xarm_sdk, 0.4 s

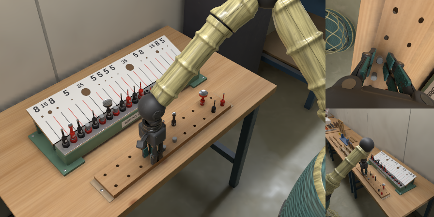R 658 -47 44, 0 1 -100, 97 -24 0, 30. Base. Camera 220 600 1043, 37 -61 -70, -85 -53 0
arm.set_servo_cartesian([658.0, -47.2, 44.0, 180.0, -0.3, 75.9])
arm.set_gripper_position(230)
base.move(0.0, 0.0, 0.0)

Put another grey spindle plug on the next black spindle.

arm.set_servo_cartesian([657.7, -46.6, 43.8, 180.0, -0.3, 75.9])
arm.set_gripper_position(0)
